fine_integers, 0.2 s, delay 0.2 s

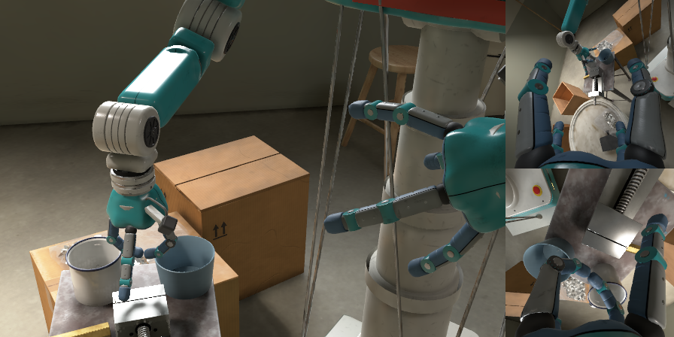R 391 -284 662, -1 0 -100, 50 -87 -1, 1, tips 0 -8 110, 92 0 112, 0 6 109, -93 0 111. L 437 100 943, -13 -84 -53, -99 16 0, 126, tips 0 73 123, 73 0 123, 0 -73 123, -73 0 123. Camera 847 253 1199, -70 -52 -49, -59 81 0
39123,-28446,66164,-30308,-8073,181,70,0,-817,11008,9233,0,11197,0,594,10928,-9296,0,11145,43740,9963,94267,14522,-17065,8112,12610,0,7274,12311,7282,0,12307,0,-7282,12307,-7282,0,12307

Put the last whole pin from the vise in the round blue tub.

44906,-28319,66070,-30607,-6974,69,378,0,-949,11071,9397,0,11026,0,914,11094,-9712,0,10713,43731,9959,94267,14518,-17066,8120,12610,0,7274,12311,7282,0,12307,0,-7282,12307,-7282,0,12307
